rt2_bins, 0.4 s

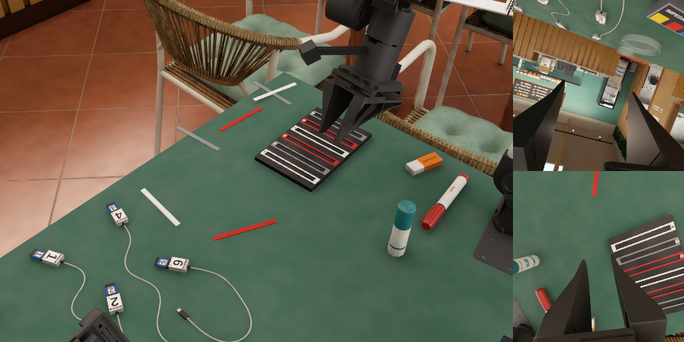R 342 -207 121, 7 39 -92, 95 -30 -5, 29. L 354 303 129, 89 -16 -43, 11 98 -14, 75. Camera 53 431 701, 40 -60 -69, -83 -55 0

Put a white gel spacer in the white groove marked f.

0 147 148 122 95 117 178 173 128 128 128 128 128 128 0
